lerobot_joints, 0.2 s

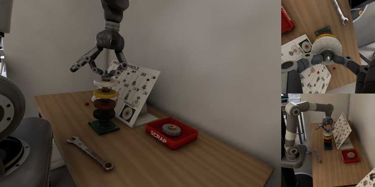R joints -38 7 10 106 -21 82 -147, 354 339 243, -7 1 -100, -98 17 7, 23, tips 0 -25 158, 30 123 158, 0 22 160, -30 124 157. Torso joints 630. Camera 199 -324 374, 42 86 -28, 91 -41 11
{"j1.pos": -37.7, "j2.pos": 6.5, "j3.pos": 9.9, "j4.pos": 106.5, "j5.pos": -21.0, "j6.pos": 82.2, "j7.pos": -147.0, "grip.pos": 15, "thumb_x.pos": 0.0, "thumb_y.pos": -24.7, "thumb_z.pos": 157.7, "index_x.pos": 30.3, "index_y.pos": 123.4, "index_z.pos": 158.2, "middle_x.pos": 0.0, "middle_y.pos": 22.0, "middle_z.pos": 159.9, "ring_x.pos": -30.3, "ring_y.pos": 124.2, "ring_z.pos": 157.1, "t1.pos": 630.1}

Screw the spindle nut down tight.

{"j1.pos": -37.7, "j2.pos": 6.5, "j3.pos": 9.8, "j4.pos": 106.5, "j5.pos": -20.9, "j6.pos": 82.1, "j7.pos": -145.8, "grip.pos": 9, "thumb_x.pos": 0.0, "thumb_y.pos": -19.7, "thumb_z.pos": 157.7, "index_x.pos": 30.3, "index_y.pos": 125.0, "index_z.pos": 157.4, "middle_x.pos": 0.0, "middle_y.pos": 17.0, "middle_z.pos": 159.9, "ring_x.pos": -30.3, "ring_y.pos": 123.5, "ring_z.pos": 157.8, "t1.pos": 630.1}
